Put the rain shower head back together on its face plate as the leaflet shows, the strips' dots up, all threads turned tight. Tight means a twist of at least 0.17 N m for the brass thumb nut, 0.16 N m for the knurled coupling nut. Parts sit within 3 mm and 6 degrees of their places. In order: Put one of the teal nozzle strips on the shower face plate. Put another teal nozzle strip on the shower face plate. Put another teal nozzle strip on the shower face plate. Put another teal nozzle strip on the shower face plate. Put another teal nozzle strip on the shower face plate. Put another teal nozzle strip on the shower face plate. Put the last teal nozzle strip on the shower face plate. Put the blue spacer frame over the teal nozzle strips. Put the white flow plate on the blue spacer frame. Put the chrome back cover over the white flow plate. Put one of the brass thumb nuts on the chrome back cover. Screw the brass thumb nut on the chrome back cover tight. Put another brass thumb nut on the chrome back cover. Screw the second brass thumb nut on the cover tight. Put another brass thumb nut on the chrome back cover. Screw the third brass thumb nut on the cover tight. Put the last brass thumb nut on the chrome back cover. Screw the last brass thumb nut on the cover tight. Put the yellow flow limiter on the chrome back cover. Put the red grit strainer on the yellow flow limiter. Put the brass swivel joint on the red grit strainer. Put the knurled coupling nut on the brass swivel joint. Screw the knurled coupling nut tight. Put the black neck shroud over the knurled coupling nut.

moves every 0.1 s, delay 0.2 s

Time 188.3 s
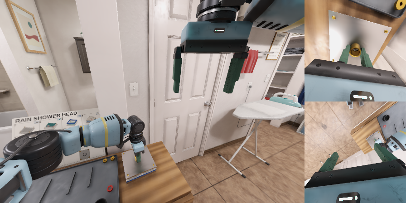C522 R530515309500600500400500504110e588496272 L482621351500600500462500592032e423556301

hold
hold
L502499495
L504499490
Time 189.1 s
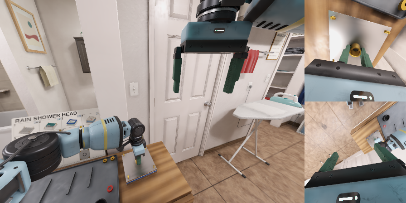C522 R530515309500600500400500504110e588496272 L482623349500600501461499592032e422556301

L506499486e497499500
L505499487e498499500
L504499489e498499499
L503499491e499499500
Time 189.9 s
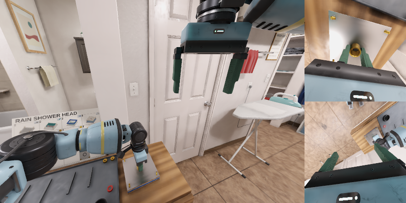C522 R530515309500600500400500504110e588496272 L485623341500600501462499592032e420555301

L500498499500500500500
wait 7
L500499500500500500510
L500500500
hold
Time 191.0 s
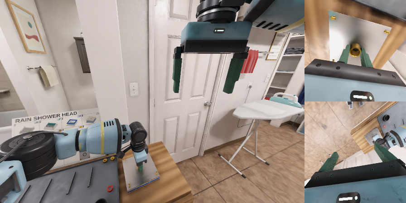C522 R530515309500600500400500504110e588496272 L485623341500600501462499592032e420555301

hold
hold
hold
L500498499
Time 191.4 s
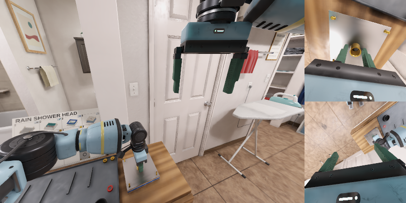C522 R530515309500600500400500504110e588496272 L485623341500600501462499592042e420555301

L501490498499500500500
L499481499499498499490
L486480503501487499500
L472485506502475499500
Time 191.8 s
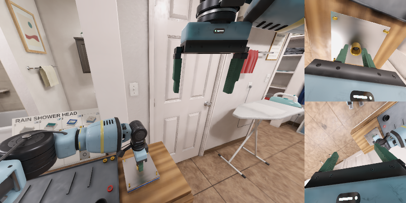C522 R530515309500600500400500504110e588496272 L485620341500600500461500592039e419555301

L458492510503465498500e467493490
L451498512504459498500e463495487
L448501512504456498500e464498485
L448501512504455498500e467500484
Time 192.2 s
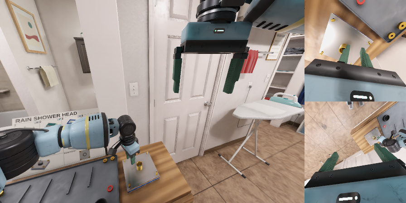C522 R530515309500600500400500504110e588496272 L471615344501600505427498569032e410551298

L447500513504455498500e470500484
L448503512504456498500e474501485
L455505510504460499500
L463507509503466499500
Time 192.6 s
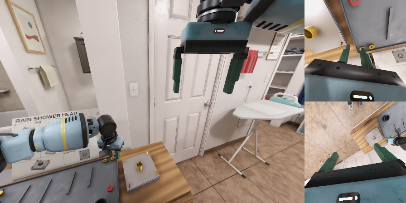C522 R530515309500600500400500504110e588496272 L451615349500599511401498516032e395551291

L477513505502479499500
L489516503
L496514500
L498509500500500501500
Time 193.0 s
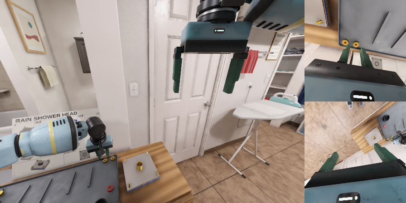C522 R530515309500600500400500504110e588496272 L435620353496599514406501467032e388553287

L500504500
hold
hold
hold
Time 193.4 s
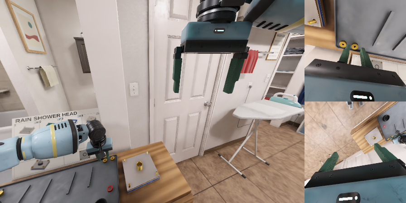C522 R530515309500600500400500504110e588496272 L434623353495599514406500467032e388555287

L500506502
L499512504
L499514504
L499511502
L500510500
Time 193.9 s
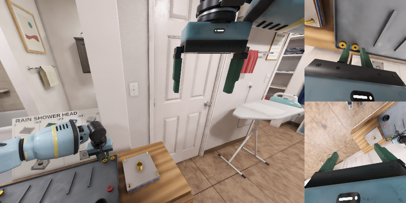C522 R530515309500600500400500504110e587496272 L434625354495599514406500467032e389556287

L501508500e501500500
L500505500
hold
L500501500
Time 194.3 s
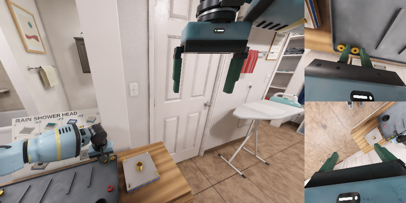C522 R530515309500600500400500504110e588496272 L434630354495599514406500467032e390558288

L500500500501500500468
hold
hold
hold
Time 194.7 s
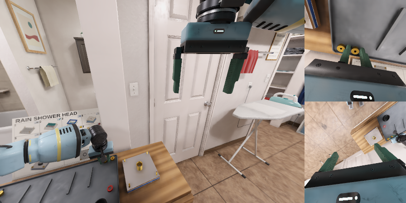C522 R530515309500600500400500504110e588496272 L434631354495599514406500467029e390558288

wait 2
L500490500
L502479500
L508469500
L517466498499499500500
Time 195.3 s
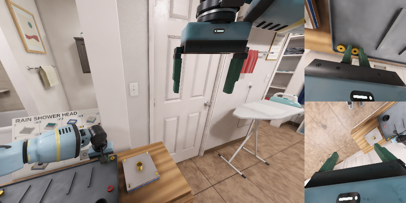C522 R530515309500600500400500504110e588496272 L434630354495599515406500467021e389557287

L533473496499498499500e514486510
L545486493499497500500e523491514
L548494493500497500500e526496515
L544496495
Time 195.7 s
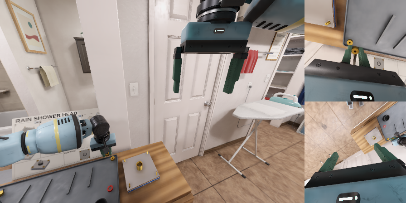C522 R530515309500600500400500504110e588496272 L442616353496599514406501466021e392551290

L532501495500499500500
L521500497500498500500
L512503498
L506504499
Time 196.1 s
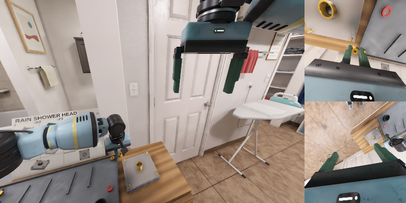C522 R530515309500600500400500504110e587496272 L460614350495599514407500463021e402551295

L502503500
hold
hold
hold
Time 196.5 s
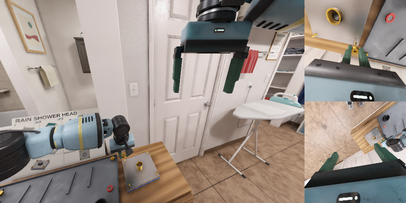C522 R530515309500600500400500504110e587496272 L464616350495599514408500462021e405551296

L500501500
L500503499
L500505499
L499506500
L499506500
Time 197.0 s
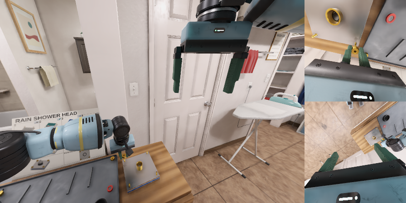C522 R530515309500600500400500504110e587496272 L464616350495599514408500462021e405552296

L500506500
L500506500
L500506500
L500505500
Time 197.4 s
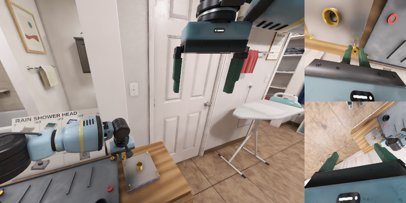C522 R530515309500600500400500504110e588496272 L464619350495599514408500462021e405553296

L500506500
L500506500
L500506500
L500505500
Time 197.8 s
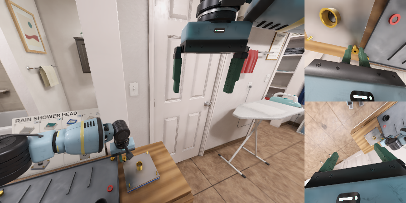C522 R530515309500600500400500504110e588496272 L464622350495599514408500461021e405555296

L500503500
hold
hold
L500501500500500500510
hold
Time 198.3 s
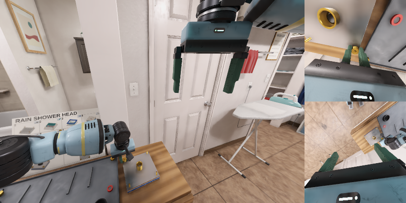C522 R530515309500600500400500504110e587496272 L464623350495599514408501462021e405556296

L500501500
hold
L500500500498500500500
L500499500493500497500
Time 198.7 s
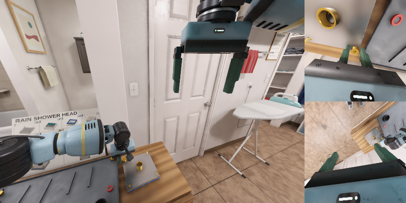C522 R530515309500600500400500504110e588496272 L464624350495599514408501462031e405556296

L500499501489497495500e507500503
L500499501491484495500
L500499500495471497500
L500500499498462499500
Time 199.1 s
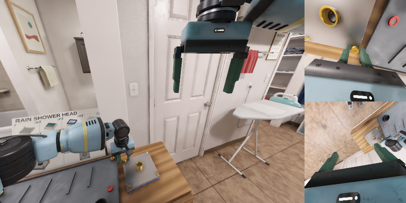C522 R530515309500600500400500504110e588496272 L464623350499600503410500457031e407556297

L500500500500458500500e502499501
L500500501500461500500
L500500501500466500500
L500501499500475500500
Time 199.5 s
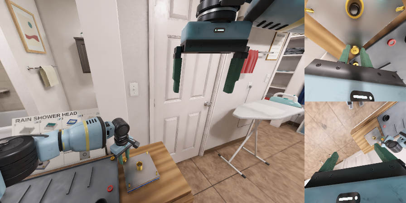C522 R530515309500600500400500504110e587496272 L464623350500600500447500415031e408557297

L500500500500483500500
L500500500500490500500
L500500500500495500500
L500499500500498500500
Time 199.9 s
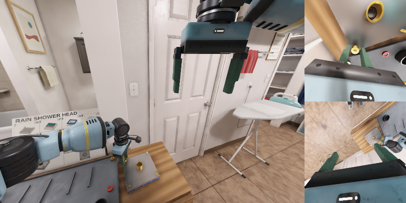C522 R530515309500600500400500504110e588496272 L464623350500600499479500402031e408557297

hold
L500500500
hold
L500500500500500500469
L500500500
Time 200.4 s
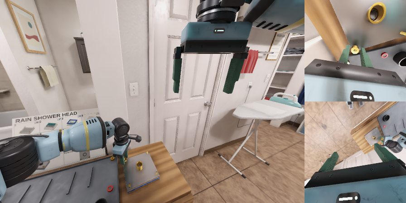C522 R530515309500600500400500504110e588496272 L464623350500600499482500402031e408557297

hold
hold
L500500500500505500500
L500500500500524500500e500497500
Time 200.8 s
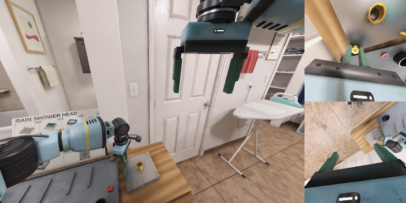C522 R530515309500600500400500504110e588496272 L464623350500600500482500402020e408557297

L500500500500543500500
L500500500500552500500
L500500500500553500500e500499500
L500500500500553500500
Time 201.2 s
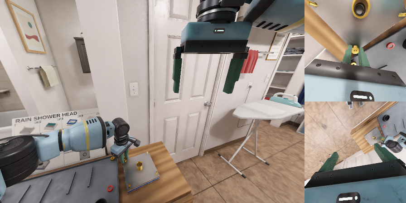C522 R530515309500600500400500504110e588496272 L464623350500600500442500419020e408557297

L500500500500553500500
L500500500500553500500e500499500
L500500500500553500500
L500500500500553500500
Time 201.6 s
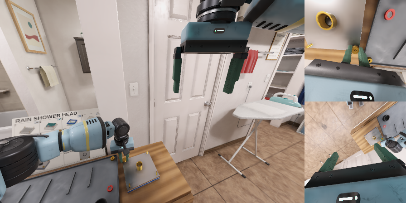C522 R530515309500600500400500504110e588496272 L464623350500600500401500485020e408557297

L500500500500553500500e500499500
L500500500499553500500
L500500501499553500500
L500500501500553500500e500499500
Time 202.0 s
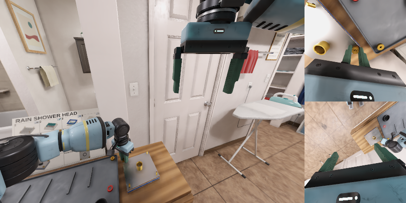C522 R530515309500600500400500504110e588496272 L464623350500600500420500560020e408557297

L500500501500553500500
L500500501500553500500
L500500501500548500510
L500500501500529500500e500498500
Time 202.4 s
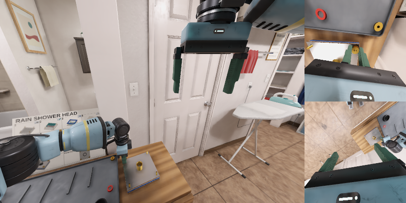C522 R530515309500600500400500504110e588496272 L464623350500600500478500597020e408557298

hold
hold
L500500499500495500500
L500500499500474500500
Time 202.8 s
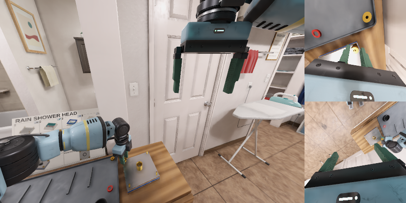C522 R530515309500600500400500504110e588496272 L464623351500600500523500597030e408556297

L500500499500452500500
L500501500500443500500e500499500
L500500500500441500500
L500499500500441500500
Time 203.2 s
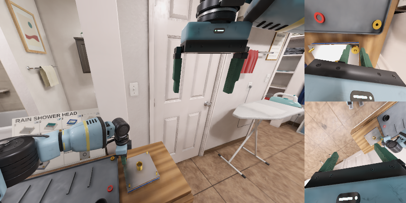C522 R530515309500600500400500504110e588496272 L464623350500600500475500597030e408557297

L500500500500441500500e500499500
L500501500500441500500
L500500500501442500500
L500500500500442500500e500499500
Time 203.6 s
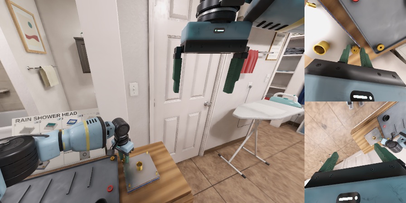C522 R530515309500600500400500504110e588496272 L464623350500600499414500552030e408557297

L500500500500441500500
L500500500500441500500
L500501500500442500500e500499500
L500499501500442500500
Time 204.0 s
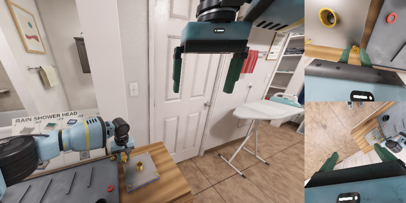C522 R530515309500600500400500504110e587496272 L464623350500600500410500457030e408557297

L500499500500441500500
L500501499500441500500e500500500
L500500500500447500500
L500499500500468500500
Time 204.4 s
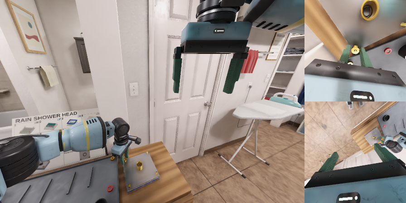C522 R530515309500600500400500504110e587496272 L464623350500600499476499403030e408557297

hold
L500500500
hold
L500500500500500500470
